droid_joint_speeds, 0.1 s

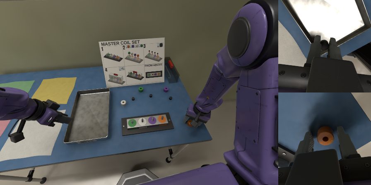R joints 147 -4 -22 135 52 -24 -16, 335 -351 21, 0 0 -100, -63 -78 0, 51. L joints 170 -15 -14 133 66 -49 -83, 415 246 154, 22 -22 -95, -71 -71 0, 18. Torso joints 741. Base. Head -12 50. Camera 126 -17 603, 63 -13 -77, -21 -98 0

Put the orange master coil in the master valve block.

[-0.01, 0.00, 0.00, -0.01, 0.00, -0.01, 0.00, 0.46, -0.01, -0.01, 0.01, -0.01, 0.00, 0.00, 0.01, 1.00, 0.000, 0.000, 0.000, 0.00, 0.00, 0.00]
